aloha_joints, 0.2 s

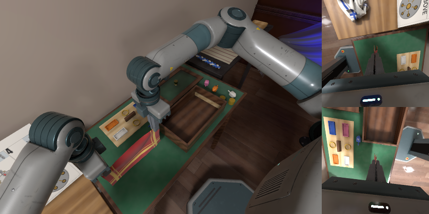R joints 107 1 -90 94 -73 89 -1, 498 126 195, 0 0 -100, -100 -7 0, 3. L joints 99 64 -78 121 103 -104 -27, 483 348 195, 1 0 -100, 100 6 1, 3. Torso joints 590. Base. Camera 229 284 702, 50 -37 -78, -66 -75 -7
[1.725, 1.111, -1.369, 2.119, 1.796, -1.816, -0.465, 0.02, 1.870, 0.021, -1.569, 1.646, -1.277, 1.553, -0.017, 0.02, 0.590, 0.000, 0.000, 0.000]

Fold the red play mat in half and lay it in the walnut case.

[1.783, 0.981, -1.352, 2.145, 1.880, -1.834, -0.292, 0.03, 1.905, 0.154, -1.533, 1.775, -1.233, 1.587, -0.018, 0.04, 0.590, 0.000, 0.000, 0.000]
